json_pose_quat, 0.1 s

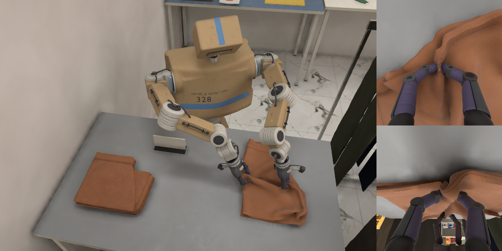R 500 35 22, 23 40 -89, -87 50 0, 4, tips 0 6 142, 0 27 145. L 554 199 22, 18 26 -95, 82 -57 0, 0, tips 0 9 144, 0 -8 142. Base. Camera 1128 -330 1177, -66 12 -74, 22 97 -4
{"right": {"position": [0.500, 0.035, 0.022], "rotation": [0.207, -0.487, 0.840, 0.121], "gripper": 0.004, "thumb": [0.000, 0.006, 0.142], "index": [0.000, 0.027, 0.145]}, "left": {"position": [0.554, 0.199, 0.022], "rotation": [0.075, -0.874, -0.459, -0.140], "gripper": 0.000, "thumb": [0.000, 0.009, 0.144], "index": [0.000, -0.008, 0.142]}, "base": [0.000, 0.000, 0.000]}

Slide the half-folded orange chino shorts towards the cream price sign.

{"right": {"position": [0.485, 0.015, 0.021], "rotation": [0.187, -0.479, 0.851, 0.107], "gripper": 0.000, "thumb": [0.000, 0.024, 0.130], "index": [0.000, -0.007, 0.131]}, "left": {"position": [0.542, 0.181, 0.022], "rotation": [0.061, -0.880, -0.457, -0.117], "thumb": [0.000, -0.013, 0.131], "index": [0.000, 0.020, 0.126]}}
